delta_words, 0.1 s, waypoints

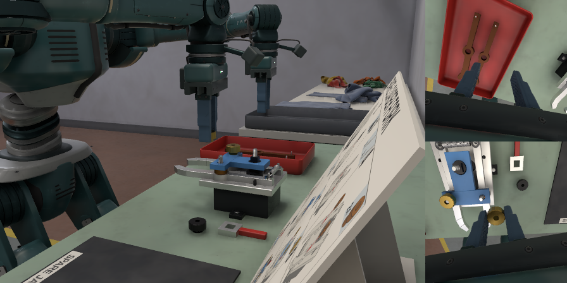R -10 145 659, -1 100 0, -26 0 -97, 27. L 124 142 944, 0 100 0, -28 0 -96, 51. Base. Camera 294, 0 24 97, 100 2 0

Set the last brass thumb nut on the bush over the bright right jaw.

R right 23 down 24 away 20 ccw 33 tipright 1 close 10 L up 1 near 1 B499499500
